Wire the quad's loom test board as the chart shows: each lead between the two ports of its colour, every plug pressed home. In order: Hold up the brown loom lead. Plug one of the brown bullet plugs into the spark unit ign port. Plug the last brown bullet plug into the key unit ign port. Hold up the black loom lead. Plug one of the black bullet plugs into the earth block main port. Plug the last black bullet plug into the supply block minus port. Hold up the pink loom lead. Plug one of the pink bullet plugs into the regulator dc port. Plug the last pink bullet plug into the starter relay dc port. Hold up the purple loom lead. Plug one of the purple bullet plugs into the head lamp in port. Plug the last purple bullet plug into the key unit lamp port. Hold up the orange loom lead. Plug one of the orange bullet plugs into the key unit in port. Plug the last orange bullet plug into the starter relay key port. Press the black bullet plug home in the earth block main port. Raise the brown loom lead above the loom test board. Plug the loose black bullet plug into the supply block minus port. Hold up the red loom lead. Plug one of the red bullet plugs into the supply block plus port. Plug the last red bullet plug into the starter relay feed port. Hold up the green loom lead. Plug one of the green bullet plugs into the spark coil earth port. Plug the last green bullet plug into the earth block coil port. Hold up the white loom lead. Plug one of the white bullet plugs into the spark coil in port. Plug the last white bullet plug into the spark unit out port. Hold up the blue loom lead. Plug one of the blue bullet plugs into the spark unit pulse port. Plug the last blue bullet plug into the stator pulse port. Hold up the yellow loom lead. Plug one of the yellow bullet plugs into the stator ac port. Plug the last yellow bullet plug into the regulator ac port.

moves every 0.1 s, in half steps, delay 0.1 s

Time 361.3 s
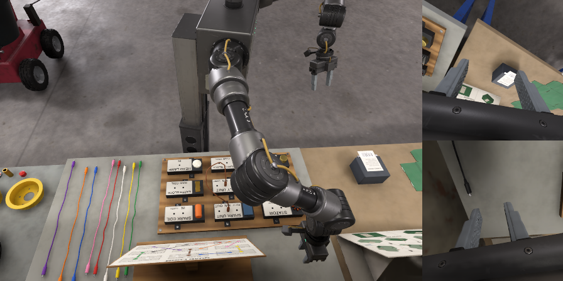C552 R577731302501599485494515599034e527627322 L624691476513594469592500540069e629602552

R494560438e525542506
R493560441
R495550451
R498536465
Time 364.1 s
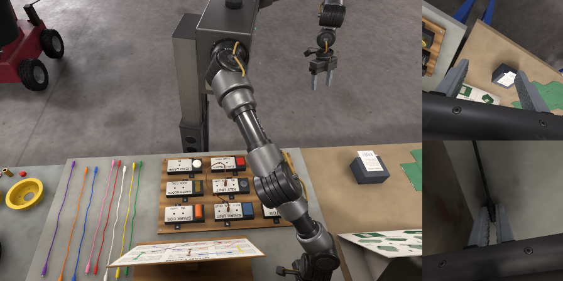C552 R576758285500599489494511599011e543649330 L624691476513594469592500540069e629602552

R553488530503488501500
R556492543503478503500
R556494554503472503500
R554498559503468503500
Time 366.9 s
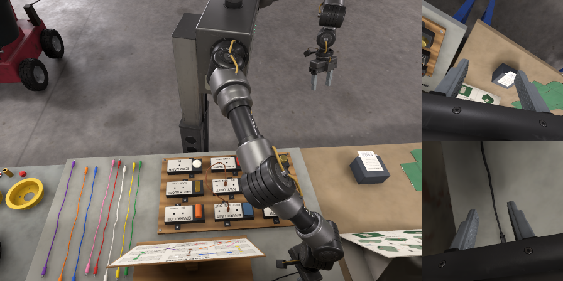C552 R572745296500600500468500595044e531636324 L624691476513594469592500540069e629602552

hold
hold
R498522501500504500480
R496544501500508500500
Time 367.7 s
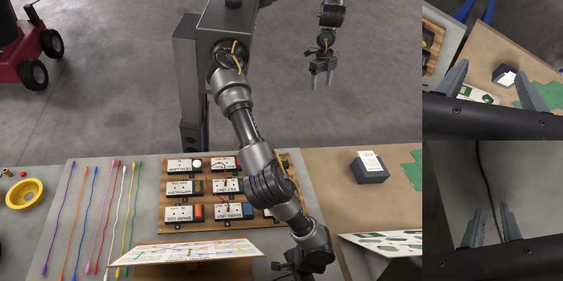C552 R571756296500600500473500596024e536644326 L624691476513594469592500540069e629602552

R500512500
hold
R498502501500500500476
hold
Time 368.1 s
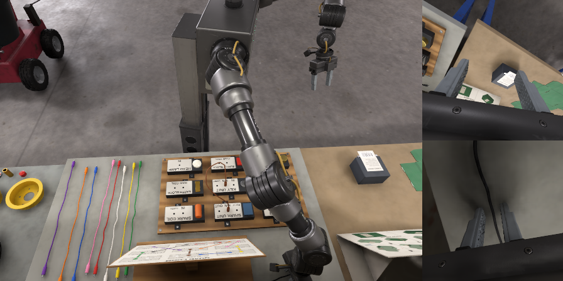C552 R571758296500600500473500596023e536646327 L624691476513594469592500540069e629602552

hold
hold
hold
hold
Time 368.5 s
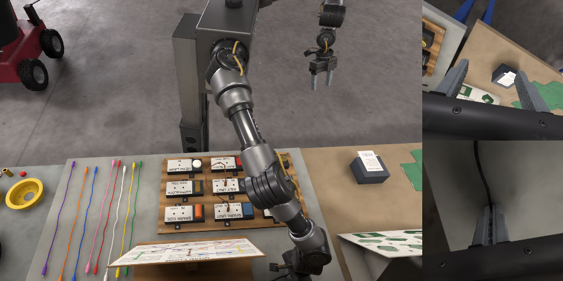C552 R571758296500600500473500596003e536645327 L624691476513594469592500540069e629602552

hold
hold
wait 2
R506482500499500498500
R510456498499498496500
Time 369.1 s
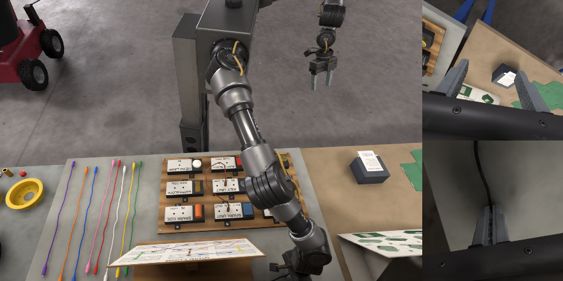C552 R571757296500600500473500596003e536645326 L624691476513594469592500540069e629602552

R518428496498496494500
R523414498500494494500
R534404500497490492500e476442487
R545402501496488489500e477444489
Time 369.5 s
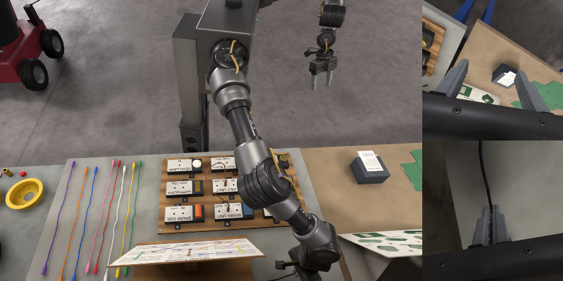C552 R576741296505600498469503595003e530634323 L624691476513594469592500540069e629602552

R558400500495486487500
R562400501495482487500
R563398505493478486500
R558398507490474484500
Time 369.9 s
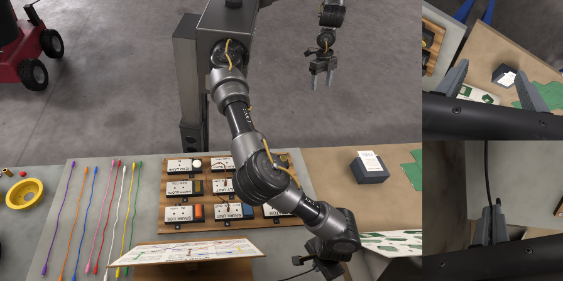C552 R588720296515599495458511590002e526625322 L625691476513594469592500540069e629602552

R549400512490470484500
R537406514488466485500
R528408518484460485500
R520412520482458485500
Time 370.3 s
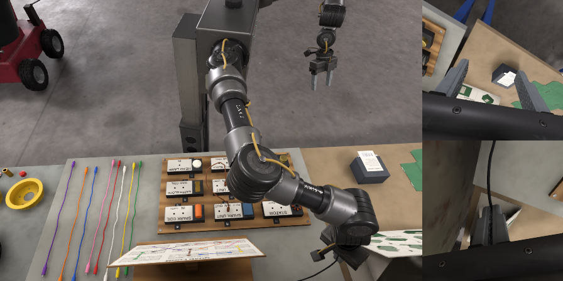C552 R596700299528596492439524576002e520620321 L624691476513594469592500540069e629602552

R516418520481456490500
R513428519482456492500
R513442519482456496500
R509452518480456499500e490484502
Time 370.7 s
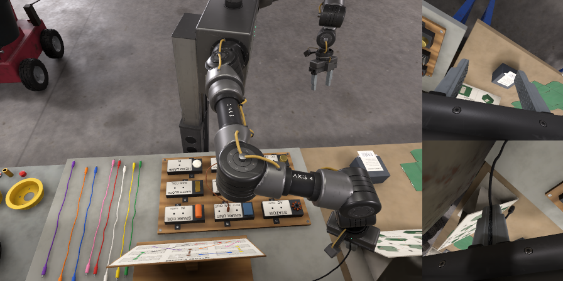C552 R599685303537592489421537549002e514618321 L624691476513594469592500540069e629602552

R509456518479454501500
R507456519479450501500
R508458527478450504500
R509458535478452504500
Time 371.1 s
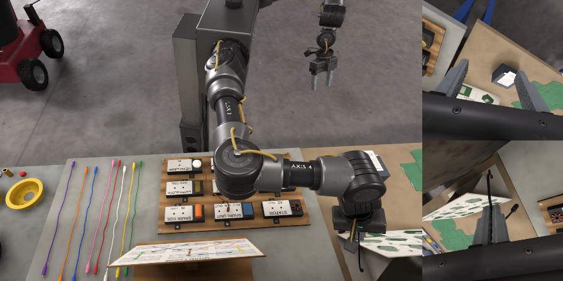C552 R601676307540591488410541513002e513615321 L624691476513594469592500540069e629602552

R513452553477448506500
R518446566475442507500
R520446578474440510500e532460507
R520450584476440511500e536442512
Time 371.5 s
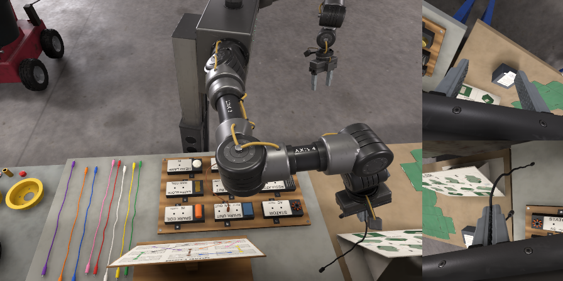C552 R604666319540591488411535470002e517610322 L624691476513594469592500540069e629602552

R522454594478442515500e548422521
R523460604481442518500e560416529
R526466618482440521500e575408541
R526472625485440524500e584412550
